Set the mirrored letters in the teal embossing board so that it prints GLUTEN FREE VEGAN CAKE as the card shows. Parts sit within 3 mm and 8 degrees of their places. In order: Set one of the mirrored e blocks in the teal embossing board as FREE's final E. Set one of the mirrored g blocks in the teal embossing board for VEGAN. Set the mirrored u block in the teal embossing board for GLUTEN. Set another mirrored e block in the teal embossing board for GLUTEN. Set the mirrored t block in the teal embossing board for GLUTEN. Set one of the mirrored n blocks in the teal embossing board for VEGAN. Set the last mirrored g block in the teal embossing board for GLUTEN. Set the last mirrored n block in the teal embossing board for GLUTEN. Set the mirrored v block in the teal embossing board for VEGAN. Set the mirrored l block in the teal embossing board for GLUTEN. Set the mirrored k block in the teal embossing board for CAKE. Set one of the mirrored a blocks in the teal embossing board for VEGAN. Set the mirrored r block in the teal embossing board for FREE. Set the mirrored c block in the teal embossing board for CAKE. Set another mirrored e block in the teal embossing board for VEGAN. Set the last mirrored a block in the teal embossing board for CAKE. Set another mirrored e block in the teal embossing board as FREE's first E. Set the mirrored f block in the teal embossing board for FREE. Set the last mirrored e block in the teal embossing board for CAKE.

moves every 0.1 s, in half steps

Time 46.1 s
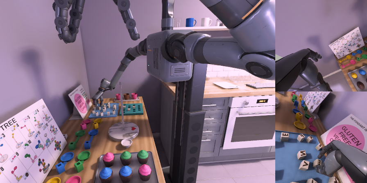C519 R405629538498600501432499427009t516528623i525564625m506543575r487540566e483520567 L484497321500600501597500524096t517513622i529394623m506393625r482393621e574509330

R502512501t500504500i499495500
R502506501i499495500
R500502500t501501499i500497499
R500500500t501506498i499493497m500500498r500500499
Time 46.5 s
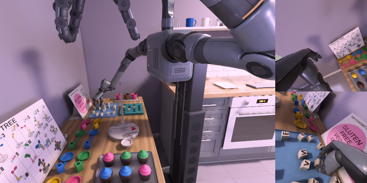C519 R406630538498600501432499427006t516529624i525562625m506543575r487540566e483521567 L484497320500600501597500524096t517513622i529394623m506393625r482393621e574509330

R500498500t502511497i499490496m500500497r500500497
R500492500i499490496
R500484500t502512497m500500497r500500497
R500474500i499490497m500500497r500500497
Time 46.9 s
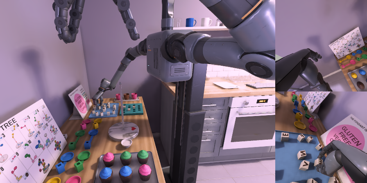C519 R406628538498600501432499427005t516531623i525561624m506543571r487540563e483520567 L484497321500600501597500524096t517513622i529394623m506393625r482393621e574509330

R503464499m500500497
R510460497500504500500m500500497r500500497
R532464491498518499500
R554472483498530499500i499489496m500500497r500501497
